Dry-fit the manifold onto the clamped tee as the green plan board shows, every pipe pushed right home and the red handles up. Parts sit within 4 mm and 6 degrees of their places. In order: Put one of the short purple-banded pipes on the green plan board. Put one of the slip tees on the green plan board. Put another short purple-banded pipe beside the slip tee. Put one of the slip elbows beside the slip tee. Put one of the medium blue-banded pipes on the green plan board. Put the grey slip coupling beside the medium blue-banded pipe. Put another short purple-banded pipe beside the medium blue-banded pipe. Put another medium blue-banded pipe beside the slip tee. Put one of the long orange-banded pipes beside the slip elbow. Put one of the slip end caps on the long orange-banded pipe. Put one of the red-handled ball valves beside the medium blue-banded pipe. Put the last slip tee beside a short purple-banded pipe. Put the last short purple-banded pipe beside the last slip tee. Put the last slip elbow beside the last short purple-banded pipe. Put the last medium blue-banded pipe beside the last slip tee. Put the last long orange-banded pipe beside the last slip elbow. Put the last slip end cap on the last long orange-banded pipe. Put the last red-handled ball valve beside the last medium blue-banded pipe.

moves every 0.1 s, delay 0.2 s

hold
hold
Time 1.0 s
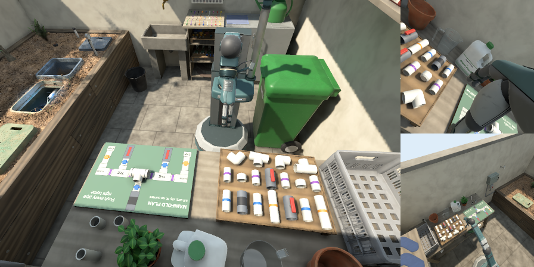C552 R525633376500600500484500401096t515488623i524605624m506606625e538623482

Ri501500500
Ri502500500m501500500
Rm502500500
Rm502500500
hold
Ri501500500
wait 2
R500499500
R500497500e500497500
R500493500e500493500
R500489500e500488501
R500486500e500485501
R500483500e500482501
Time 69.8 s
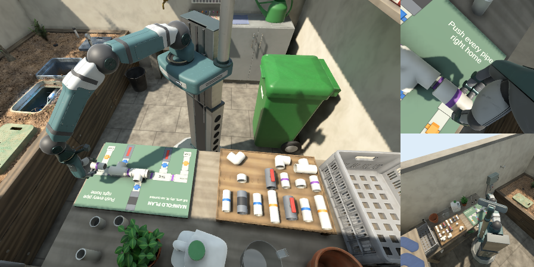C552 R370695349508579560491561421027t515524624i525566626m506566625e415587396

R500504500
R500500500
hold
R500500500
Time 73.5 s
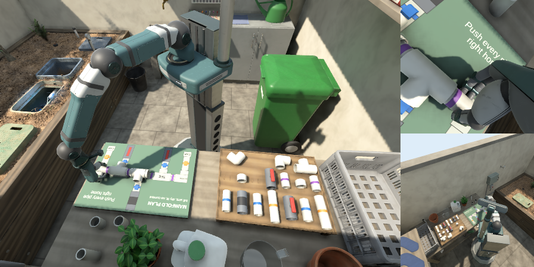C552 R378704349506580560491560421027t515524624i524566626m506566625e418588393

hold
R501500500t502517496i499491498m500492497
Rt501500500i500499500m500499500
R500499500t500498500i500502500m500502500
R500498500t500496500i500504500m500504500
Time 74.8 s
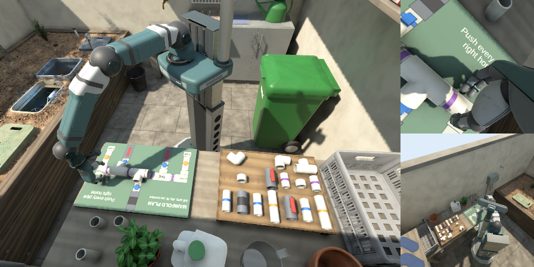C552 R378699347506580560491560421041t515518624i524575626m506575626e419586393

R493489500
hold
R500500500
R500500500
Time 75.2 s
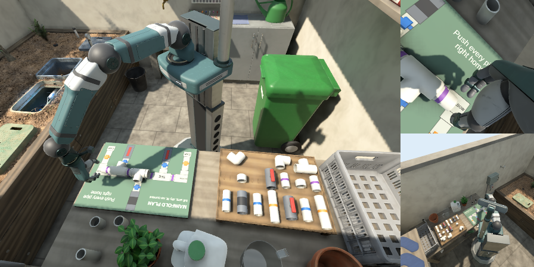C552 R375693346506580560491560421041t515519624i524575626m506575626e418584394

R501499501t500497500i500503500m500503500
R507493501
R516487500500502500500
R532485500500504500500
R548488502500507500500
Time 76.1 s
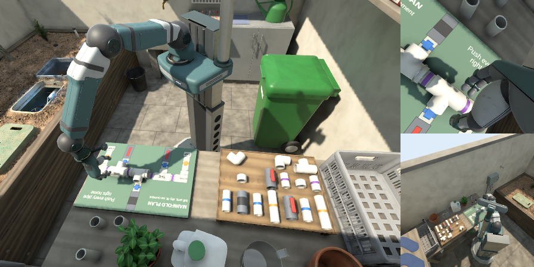C552 R394687347512580559484560421046t515516624i524578626m506578626e426567392

R567496503501515499500
R566496503501515500500
R566496503500516500500
R567496503500517500500
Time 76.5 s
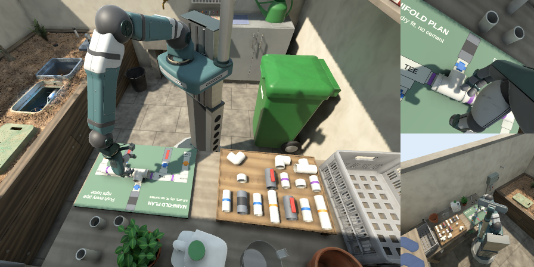C552 R423685348523580555469560426046t515516624i524578626m506578626e440556390

R566496503500518500500
R566496503500519500500
R567496503500519500500
R567496504500519500500
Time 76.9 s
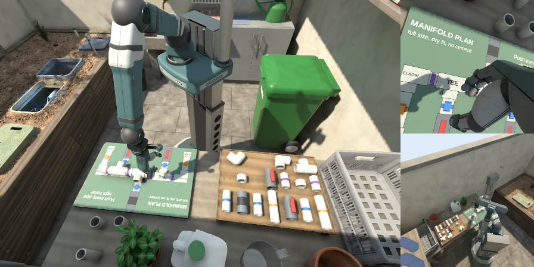C552 R451684349535580548453560435046t515516624i524578626m506578626e455548389

R566496504500519500500
R566495504501519500500
R566496504501519500500
R567496504500519500500
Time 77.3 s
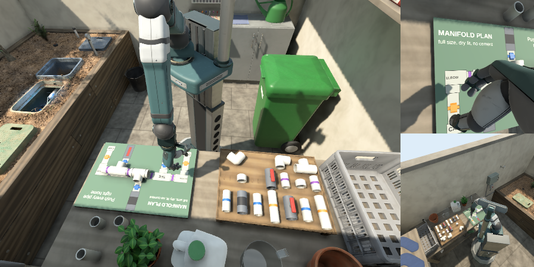C552 R479682351547580537437560450046t515516624i524578626m506578626e471544389

R567496504500519500500
R567495504500519500500
R567495504500518500500
R567496503500517500500
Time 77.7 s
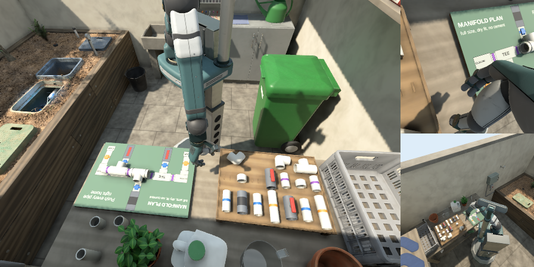C552 R508680352556580523426560469046t515516624i524578626m506578626e489543392

R567496503500516500500
R567496503499516500500
R567496504499515500500
R568496504500514500500
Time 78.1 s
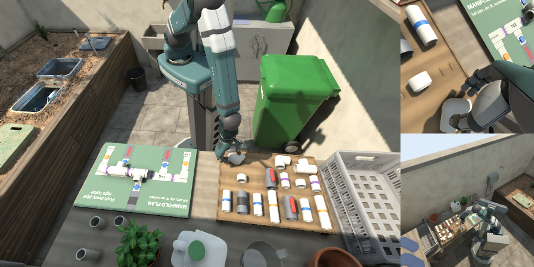C552 R537679353559580509421560489046t515516624i524578626m506578626e506545397

R566496503500513500500
R564496503499512500500
R556496503499509499500
R545497503499506500500
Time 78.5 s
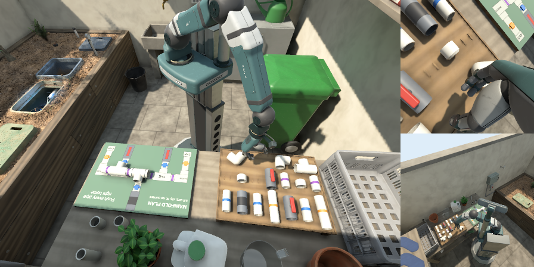C552 R565677354560580497420560505046t515516624i524578626m506578626e520550402

R533497501500504500500
R523498501500503500500
R511499500
R503500501
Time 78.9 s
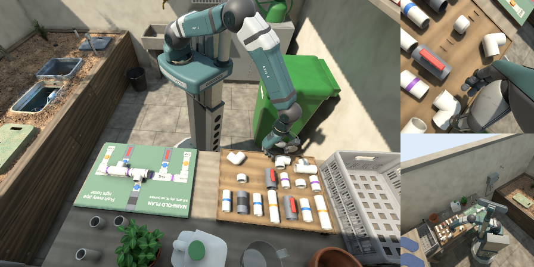C552 R585676355559580490421560513046t515516624i524578626m506578626e529557405

hold
hold
R499514495
R499527492
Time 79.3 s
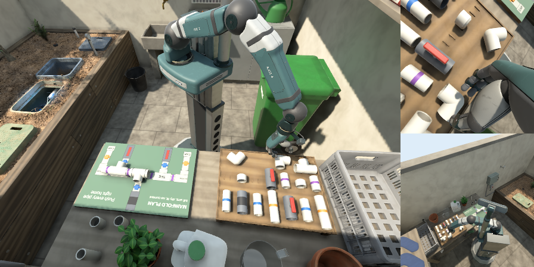C552 R588676356559580490421560514046t515516624i524578626m506578626e530559406

R499532492
R500527494
R501520497
R502514499
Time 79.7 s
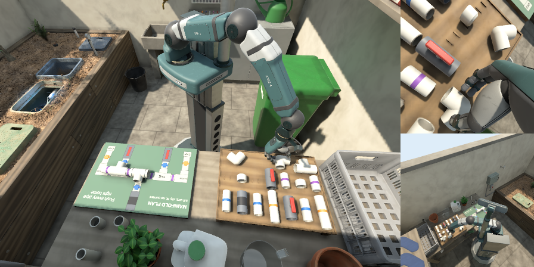C552 R587684353559580490421560514046t515516624i524578626m506578626e532566403

R502511500
R502508500
R502505500
R501503500
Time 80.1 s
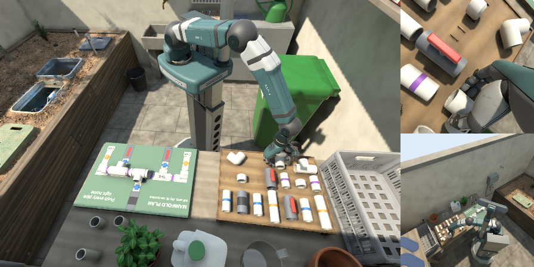C552 R588691352559580490421560514046t515516624i524578626m506578626e533572402

hold
hold
Rt500506500i500494500m500495500
hold
Ri500494500m500494500
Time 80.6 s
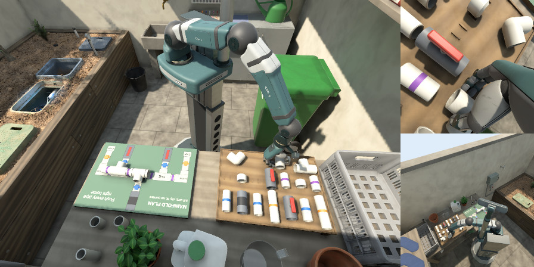C552 R589693352559580490421560514046t515516624i524577626m506577626e533573402

Rt501500500i500499500m500494500
Rt501502499i500498499m500499499
Rt501508499i499496499m500498499
Rt500514498i499494499m500496498
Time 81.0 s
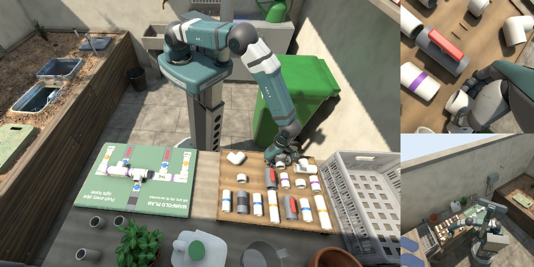C552 R589693352559580490421560514037t515520625i524572626m506572626e534574402

Rt500515497i499493499m500494498
Ri499492498
Ri499491498m500493498
hold
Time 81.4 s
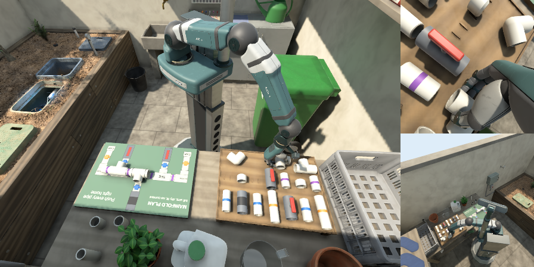C552 R589693352559580490421560514035t515522624i524572626m506572625e534574402

hold
R499490500
R496479500
R484470500500499500500
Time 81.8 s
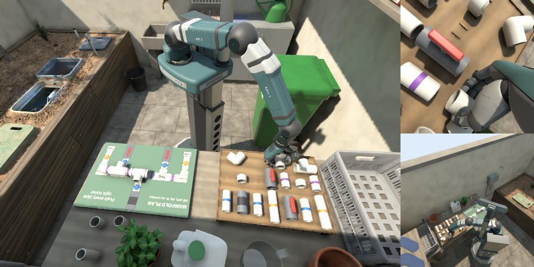C552 R589693352559580490421560514035t514521624i524571625m506572625e534574402

R469468500500496500500
R453475500500493500500
R441485500500491500500
R435493499500490500500
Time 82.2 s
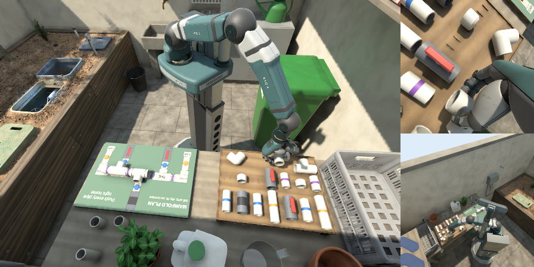C552 R582682352559580491421560512035t514521624i524571625m506572625e529562402

R434498499500489500500
R434501499500488500500
R434501499500488500500
R435501499501487501500
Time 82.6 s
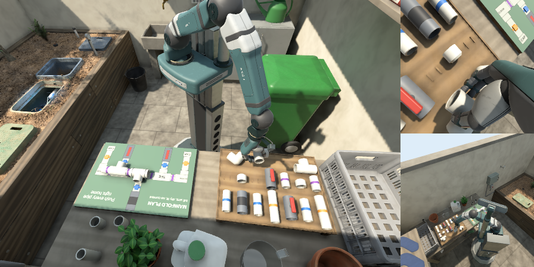C552 R557678352561580499420561501035t514521624i524571625m506572625e516549400

R435501499501486501500
R435501499500485500500
R434501499500485500500
R435501499500484500500
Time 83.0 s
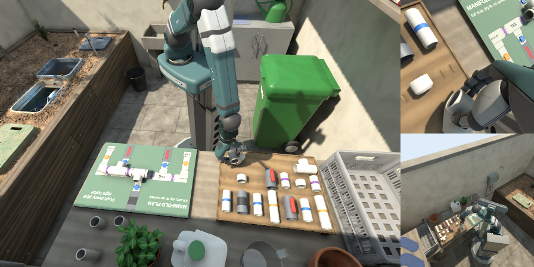C552 R529679351559580510421560486035t514521624i524571625m506572625e501544396

R436501499500484500500
R435501499500483500500t502514498i500493499
R436501499500483500500
R436501499500483500500
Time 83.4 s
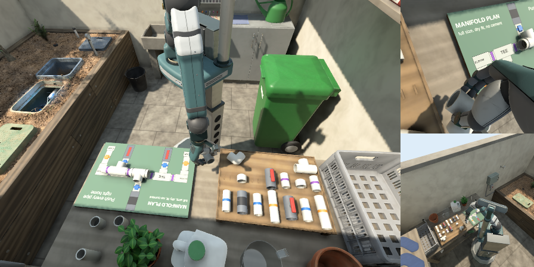C552 R502679351555580523427560468035t514521624i524571625m506572625e485542392

R436501499500483500500
R436501499500483500500
R436501499500483500500
R435501499500483500500
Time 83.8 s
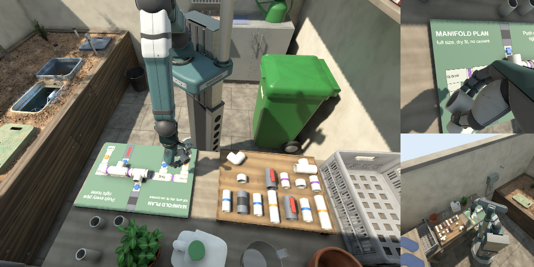C552 R475680351548580536436560452035t515521625i525571626m506572625e468542391

R436500499500483500500
R436501499500483500500
R436501499500484500500
R436501500500484500500
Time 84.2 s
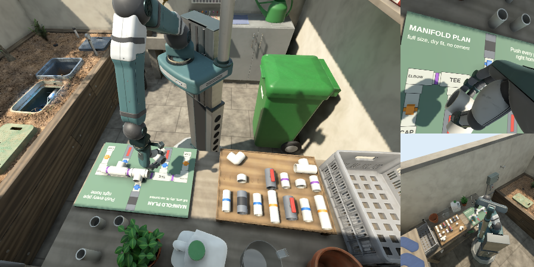C552 R447680351538580547450560438035t515521625i525571626m506572625e453546391

R436500500500485500500
R437501500500485500500
R436501499500486500500
R436501499499487500500
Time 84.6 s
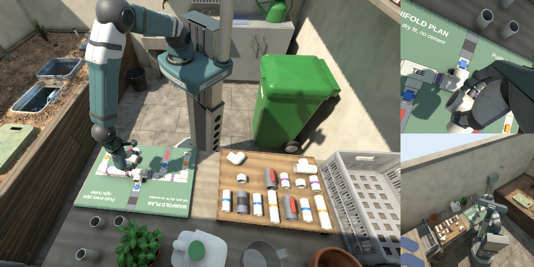C552 R420681351527580554465560428035t515521625i525571626m506572625e438552393

R436502500499487500500
R437505500499488500500
R438511500500489500500
R447523500500491500500
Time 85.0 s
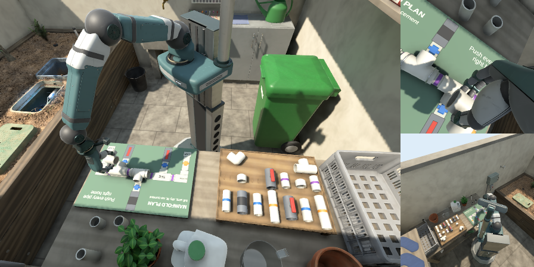C552 R393681351516580558479560423035t515521625i525571626m506572625e426562395

R459535500499492501500
R476539499499495501500
R491536499
R499527499500499500500
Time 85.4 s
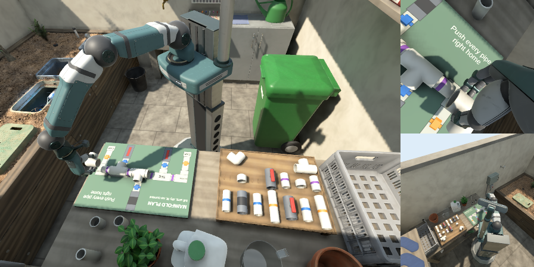C552 R370690351508580560490561421035t515521625i525571626m506572625e415582397

R501518499
R501509499
R501504500499500501500
hold
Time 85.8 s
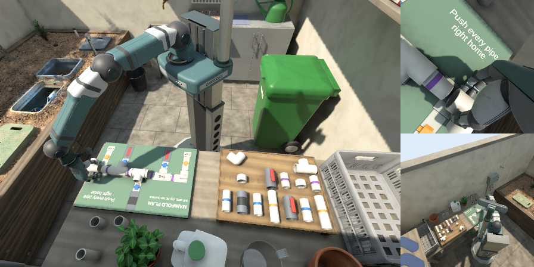C552 R367702350506579560492561421035t515521625i525571626m506572625e414595396

hold
R503500500500501500500
R506501500500502500500
R506500500500502500500
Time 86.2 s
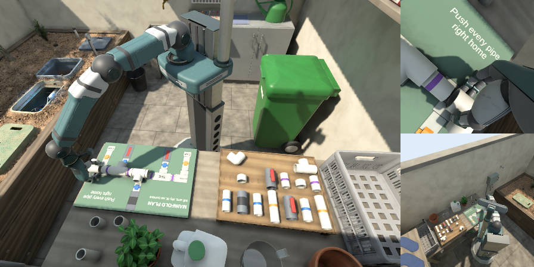C552 R368703350506580560492560420035t515521625i525571626m506572625e414595396

R505500500
R504500500t503514497m499494499
R503500499
hold
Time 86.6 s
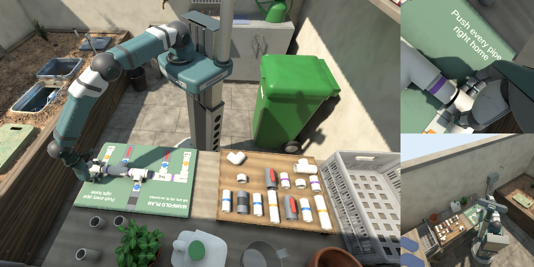C552 R370703350507580560490560421035t515521625i524571626m506572625e415593396

R501500498
R501500498
R501500498
R501500498
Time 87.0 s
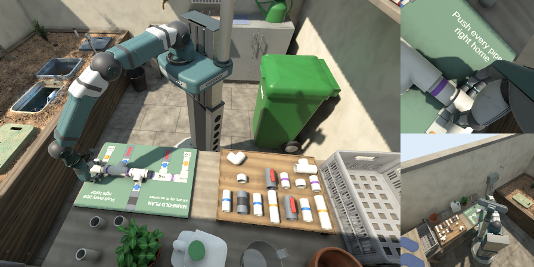C552 R371703350507580560490560421035t516521625i524571626m506571626e415593395

hold
R502500500
R504500501
hold
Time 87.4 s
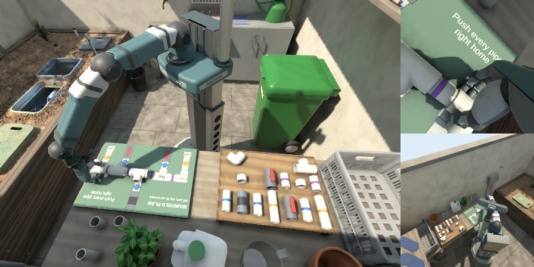C552 R371703349507580560490560421035t516521625i524571626m506571626e415593395

R501500501t500514497i499492498m500495498
hold
hold
hold
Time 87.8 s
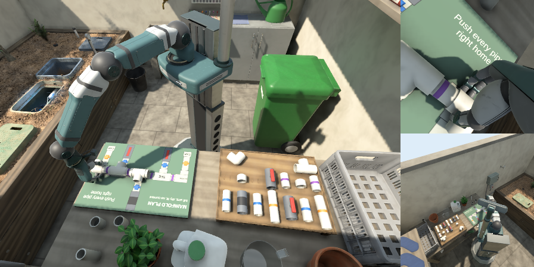C552 R372703349507580560490560421035t516521625i524571626m506571626e416592395

hold
R503500500
R507500500500499500500
R508499500
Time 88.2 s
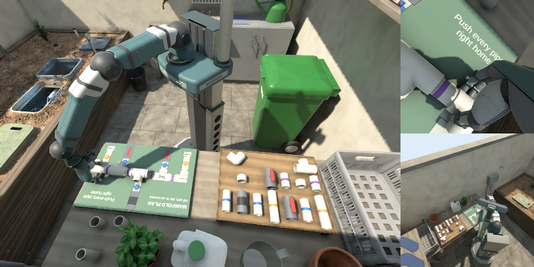C552 R372703349507580560490560421035t515521625i524571625m506572625e416592395

R507499500
R506500500
R505500499
R504500499
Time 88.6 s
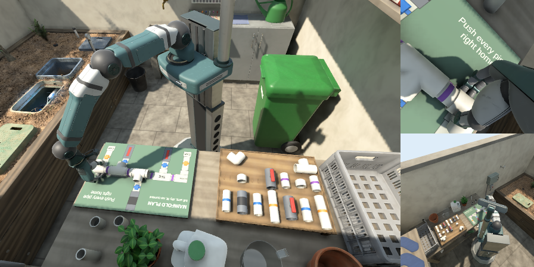C552 R375703349507580560491560421035t515521625i524571625m506572625e417589394

R503500500
R502500500
hold
hold
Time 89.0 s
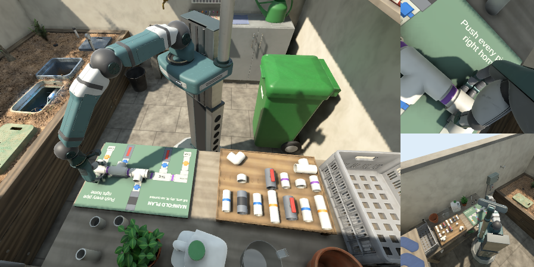C552 R376703349507580560491560420035t514521625i524571625m506572625e417588394

Rt501507499i499496500m500497500
R500500500t501500500i501500500m500499500
R500499500t500498500i500502500m500502500
Rt500496500i500504500m500504500
R500498500t500495500i500506500m500506500
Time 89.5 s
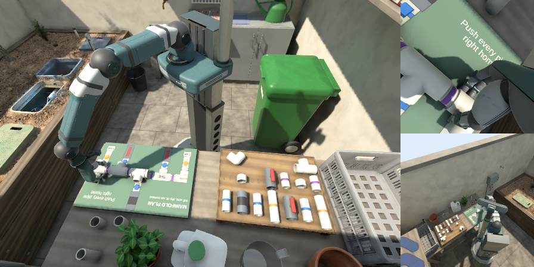C552 R376703349507580560491560421036t514521625i524572626m506572626e417588394

R500496499i500505500
R500493497t501498500i500503500m500502500
R499491494
R497487493
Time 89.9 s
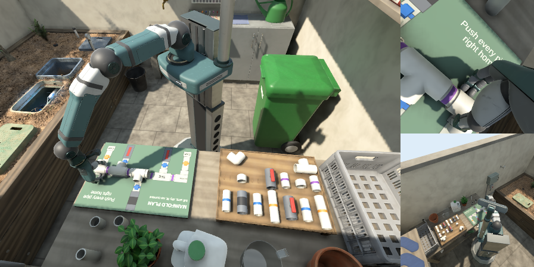C552 R376702349507580560491560421046t514516625i524577626m506578626e417588394

R495485495
R492482497
R490483499
R492488500
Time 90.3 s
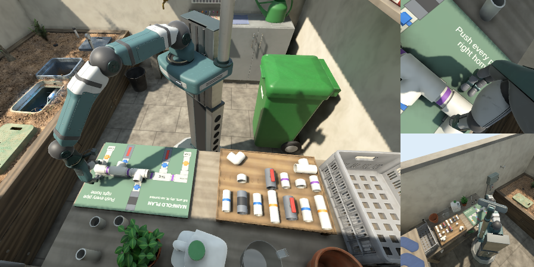C552 R375697347507580560491560421047t515516625i524578626m506578626e418586394

hold
hold
hold
R510499498t500489500i500511500m501511500
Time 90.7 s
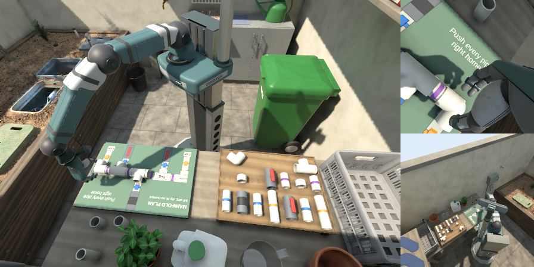C552 R372692346507580560491560421047t515516625i524578626m506578626e417585394

R522498495499500501500t500477500i500523500m501523500
R537497491497500502500i499519500m500522499
R548495488496501503500t500486499m500514499
R557494486495501503500i500505499
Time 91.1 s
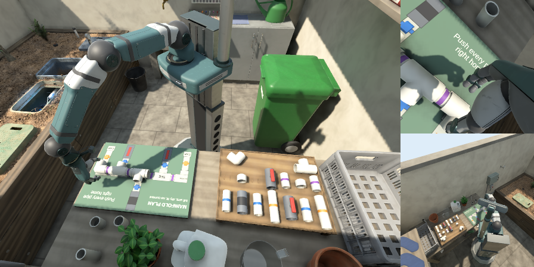C552 R378692345506581559490559420078t515501626i524594627m507593626e419582394

R562494485494501503500
R564493485493501503500
R564493485491501503500
R565493485490501502500
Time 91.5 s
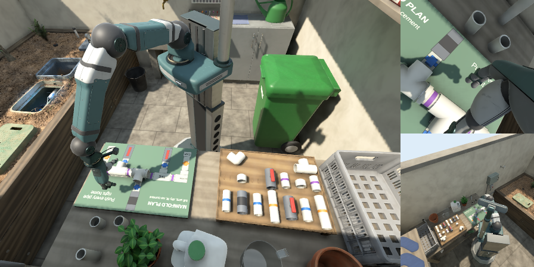C552 R402690339503585552487552416095t515492624i524602625m506602625e430567390

R565494485490502501500
R565494485490502500500
R565494485489501499500
R565494485488501498500
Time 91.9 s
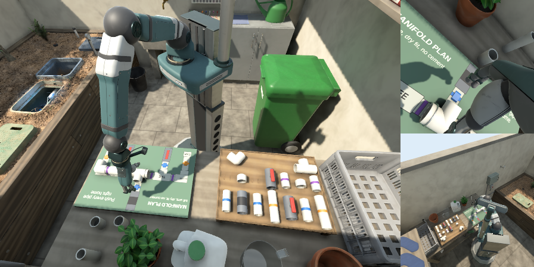C552 R428687333501592539484539409095t515492624i524602625m506602625e445557387

R565494485488501497500
R565494485488500496500
R565494485489500495500
R565494485489500494500
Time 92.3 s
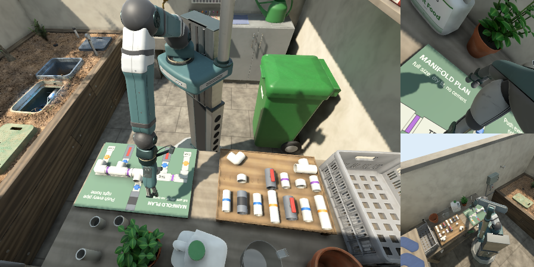C552 R455685326504597523484523404095t515492624i524602625m506602625e459551386

R566494485490500493500
R565494486491499492500
R564494485491499492500
R563495485492499492500
